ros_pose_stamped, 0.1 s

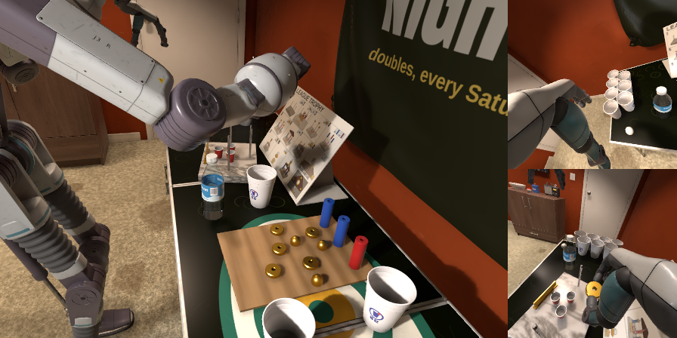R 641 169 210, -34 6 -94, 12 99 2, 19, tips 24 31 133, 25 86 135, 8 56 79. L 314 581 375, 2 2 -100, -87 -50 -3, 119, tips 21 14 152, 30 -130 154, 6 -130 154. Base. Camera 333 -845 624, 26 81 -52, 96 -28 5
right_pose: {position: {x: 0.6408, y: 0.1688, z: 0.2104}, orientation: {x: -0.059, y: -0.983, z: -0.020, w: 0.172}}
right_gripper: {position: 0.0195}
right_thumb: {thumb_x: 0.0245, thumb_y: 0.0308, thumb_z: 0.1331}
right_index: {index_x: 0.0253, index_y: 0.0857, index_z: 0.1350}
right_middle: {middle_x: 0.0084, middle_y: 0.0557, middle_z: 0.0788}
left_pose: {position: {x: 0.3138, y: 0.5805, z: 0.3746}, orientation: {x: -0.866, y: 0.500, z: -0.003, w: 0.014}}
left_gripper: {position: 0.1190}
left_thumb: {thumb_x: 0.0214, thumb_y: 0.0135, thumb_z: 0.1519}
left_index: {index_x: 0.0299, index_y: -0.1296, index_z: 0.1536}
left_middle: {middle_x: 0.0058, middle_y: -0.1301, middle_z: 0.1545}
base: {forward: 0.0000, left: 0.0000, turn_left: 0.000}

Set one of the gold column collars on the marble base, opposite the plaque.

right_pose: {position: {x: 0.6408, y: 0.1688, z: 0.2074}, orientation: {x: -0.060, y: -0.983, z: -0.021, w: 0.171}}
right_gripper: {position: 0.0040}
right_thumb: {thumb_x: 0.0246, thumb_y: 0.0342, thumb_z: 0.1320}
right_index: {index_x: 0.0254, index_y: 0.0825, index_z: 0.1338}
right_middle: {middle_x: 0.0084, middle_y: 0.0557, middle_z: 0.0808}
left_pose: {position: {x: 0.3140, y: 0.5807, z: 0.3743}, orientation: {x: -0.865, y: 0.501, z: -0.002, w: 0.013}}
base: {forward: 0.0000, left: 0.0001, turn_left: 0.000}
